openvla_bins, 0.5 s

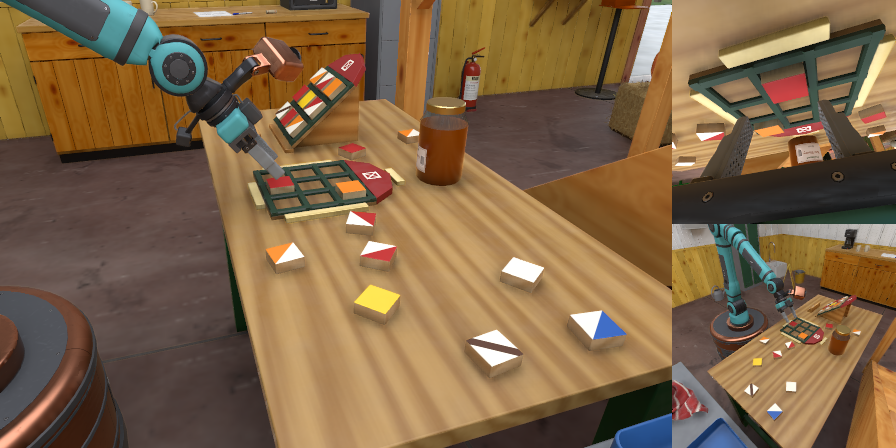R -113 -109 882, 59 61 52, -25 -47 84, 67. Camera 404, 0 -87 -49

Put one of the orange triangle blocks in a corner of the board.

134 146 77 129 216 177 155
